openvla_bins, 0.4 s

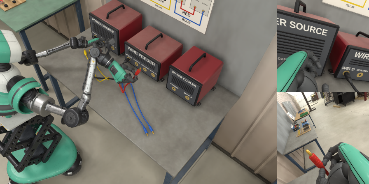R -7 -76 1235, 80 17 57, 23 80 -55, 0, tips 18 35 106, 19 56 108, 7 45 63, -10 43 56, -22 42 51. L -234 -305 1838, 76 58 30, -44 79 -42, 25, tips 16 -19 107, 17 -74 108, 6 -44 75, -10 -40 66, -22 -39 60. Base. Camera 1398, 2 -61 -79

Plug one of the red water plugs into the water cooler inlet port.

128 128 127 128 128 128 0 128 128 128 128 128 128 128 128 128 128 128 128 128 128 128 128 128 128 128 128 128 65 128 128 128 128 128 128 128 128 128 128 128 128 128 128 128 128 128 128
